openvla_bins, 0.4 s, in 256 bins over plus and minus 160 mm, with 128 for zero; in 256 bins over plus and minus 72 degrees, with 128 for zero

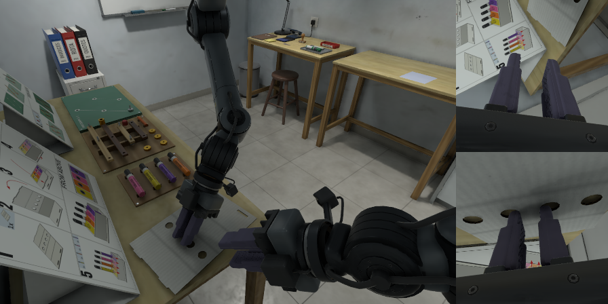R -103 193 610, -41 91 10, 74 39 -56, 19. L 10 150 407, -73 24 64, 46 87 20, 26. Base. Camera 1332, -1 -81 -58

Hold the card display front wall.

129 107 120 116 123 140 0 116 145 146 132 119 153 71 128 128 128
